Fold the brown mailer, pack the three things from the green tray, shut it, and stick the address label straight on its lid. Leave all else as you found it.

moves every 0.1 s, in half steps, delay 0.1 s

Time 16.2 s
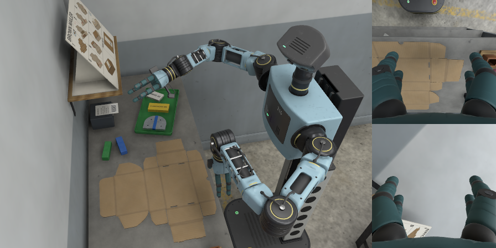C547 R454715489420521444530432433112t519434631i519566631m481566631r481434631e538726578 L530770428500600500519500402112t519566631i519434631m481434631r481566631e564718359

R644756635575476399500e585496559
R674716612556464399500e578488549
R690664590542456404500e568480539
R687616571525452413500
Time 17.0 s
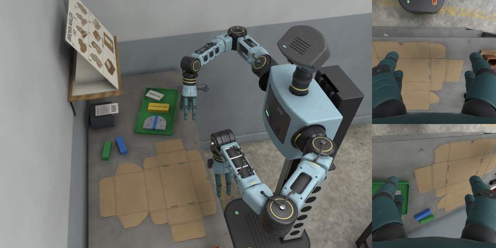C547 R504770520497591459516460410112t519434631i519566631m481566631r481434631e562719594 L530770428500600500519500402112t519566631i519434631m481434631r481566631e564718359

hold
hold
hold
R503498497500500497500
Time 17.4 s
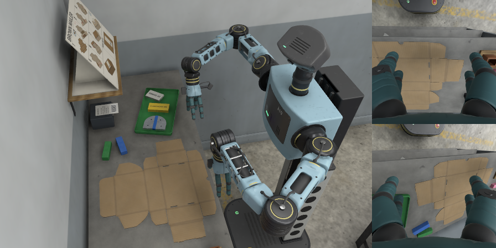C547 R510771521507591459517458411112t519434631i519566631m481566631r481434631e564718594 L530770428500600500519500402112t519566631i519434631m481434631r481566631e564718359

R503498497
L502500499
L477516510
L443540525
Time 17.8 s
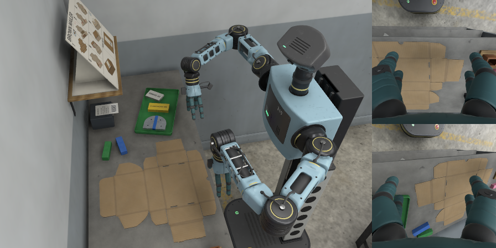C547 R510771521508591459517458411112t519434631i519566631m481566631r481434631e564718594 L530770428500600500519500402112t519566631i519434631m481434631r481566631e564718359

L412562538
L394572546
L391576548
L391576548
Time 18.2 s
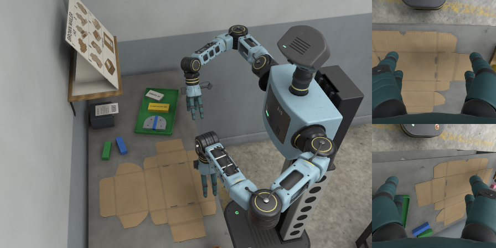C547 R510771521508591459517458411112t519434631i519566631m481566631r481434631e563718594 L514781435501600500519499402112t519566631i519434631m481434631r481566631e554724370

L394576546
L399576545
L413578537e463532587
L431580530e474528575
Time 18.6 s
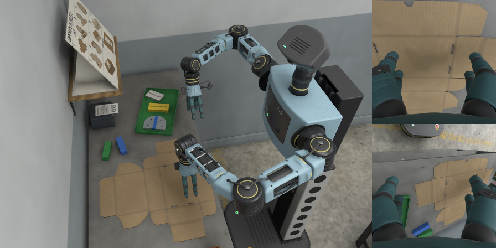C547 R510771521508591459517458411112t519434631i519566631m481566631r481434631e564718594 L497794443502600500519499402112t519566631i519434631m481434631r481566631e546730385

L455580518
L475578508
L490566503
L498550501
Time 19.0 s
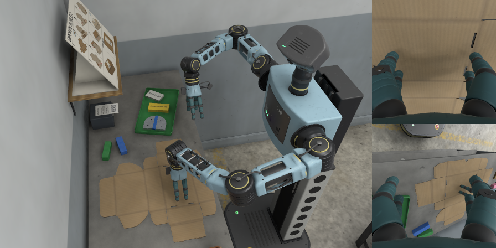C547 R510771521508591459517458411112t519434631i519566631m481566631r481434631e564718594 L491807445501600500519500402112t519566631i519434631m481434631r481566631e544735393

L500534500
L502524499
L502516499
hold
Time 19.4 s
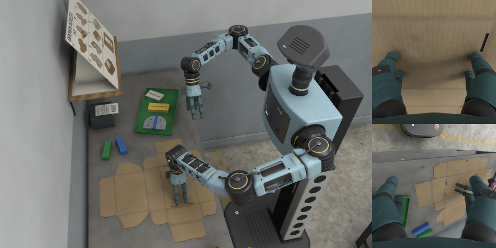C547 R510771521508591459517458411112t519434631i519566631m481566631r481434631e564718594 L490811445500600500519500402112t519566631i519434631m481434631r481567631e544737395

hold
hold
R474512491490498503500t500508500i500492500m500492500r500508500 L515510503
R449526480480498504500t500512500i500488500m500488500r500512500 L529510507
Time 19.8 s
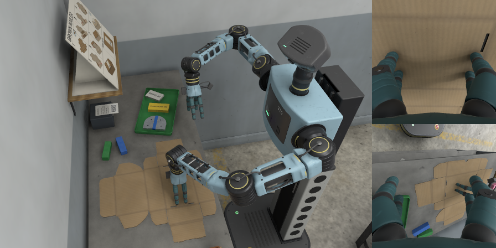C547 R509771521508590458517457412112t519436631i519564631m481564631r481436631e563719594 L490811445500600500519500402112t518567631i519434631m481434631r481567631e544737394

R428536475471498506500t500511500i500489500m500489500r500511500 L545510509
R423540471470498508500t500511500i500489500m500489500r500511500 L554510511t500499501r500498501
R421540473468496509500t500511500i500489500m500489500r500511500 L566510512
R423542471468496509500t500511500i500489500m500489500r500511500 L574510513t501498501i500501501
